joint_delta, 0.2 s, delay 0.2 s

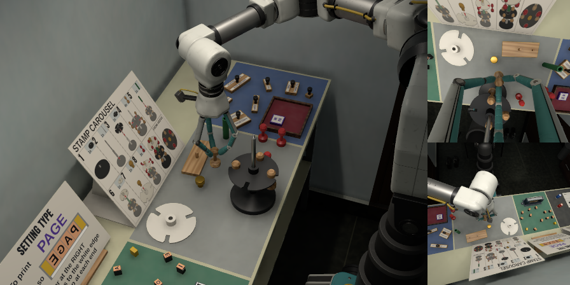R joints 82 34 -86 97 -100 88 -7, 511 -67 134, 0 0 -100, -37 -93 0, 18, tips 0 -15 199, 14 8 199, -13 7 199. Torso joints 307. Base. Camera 74 830 1140, 31 -64 -70, -91 -40 -4

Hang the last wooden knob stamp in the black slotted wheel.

R508373480534496514512485t500509497i488493496m513493495 B500500500
